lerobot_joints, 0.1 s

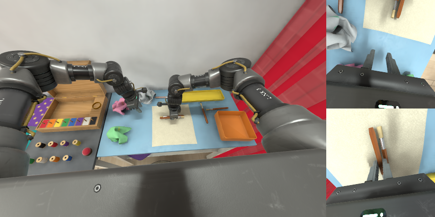R joints 78 12 -110 92 -68 -12 81, 471 -98 28, 0 0 -100, 100 -2 0, 13. L joints 88 22 -111 96 -56 0 72, 513 110 101, -1 -22 -97, -100 2 0, 33. Torso joints 765. Base. Head -5 57. Camera 120 -6 688, 54 -5 -84, -9 -100 0
{"right_j1.pos": 78.2, "right_j2.pos": 11.9, "right_j3.pos": -109.6, "right_j4.pos": 91.7, "right_j5.pos": -68.4, "right_j6.pos": -12.0, "right_j7.pos": 80.8, "right_grip.pos": 12, "left_j1.pos": 87.9, "left_j2.pos": 22.0, "left_j3.pos": -110.9, "left_j4.pos": 96.3, "left_j5.pos": -56.4, "left_j6.pos": -0.1, "left_j7.pos": 72.0, "left_grip.pos": 30, "t1.pos": 765.2, "forward.pos": 0.0, "left.pos": 0.0, "turn_left.pos": 0.0, "pan.pos": -4.9, "tilt.pos": 57.0}

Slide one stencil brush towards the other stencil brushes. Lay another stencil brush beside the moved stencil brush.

{"right_j1.pos": 77.8, "right_j2.pos": 12.0, "right_j3.pos": -109.1, "right_j4.pos": 91.6, "right_j5.pos": -68.7, "right_j6.pos": -12.3, "right_j7.pos": 80.6, "right_grip.pos": 8, "left_j1.pos": 87.9, "left_j2.pos": 22.0, "left_j3.pos": -110.9, "left_j4.pos": 96.3, "left_j5.pos": -56.4, "left_j6.pos": -0.1, "left_j7.pos": 72.1, "left_grip.pos": 30, "t1.pos": 764.7, "forward.pos": 0.0, "left.pos": 0.0, "turn_left.pos": 0.0, "pan.pos": -4.8, "tilt.pos": 57.0}
